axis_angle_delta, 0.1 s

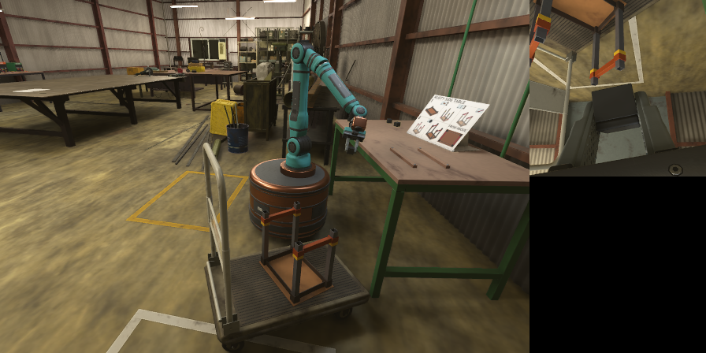R 276 -477 766, -27 -67 -70, 96 -22 -15, 33. Base. Camera -163 -1858 1214, -1 91 -40, 100 1 1

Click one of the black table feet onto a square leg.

position: -5.1 -3.5 -2.7; rotation: -0.16 0.00 -0.99 9.9; gripper: 0.0
base: 0.0 0.0 0.0
